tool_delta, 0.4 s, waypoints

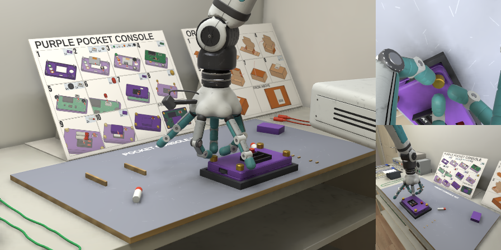R 62 368 1183, 0 100 0, 61 0 79, 23, tips 0 -20 132, 113 -37 129, 12 16 133, -11 16 132, -113 -37 129. Base. Camera 424, 1 25 97, 100 -2 0

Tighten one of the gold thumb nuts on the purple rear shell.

R500500511500500500500t500500500i499500501m500499501r500501500l500500500 B500500500
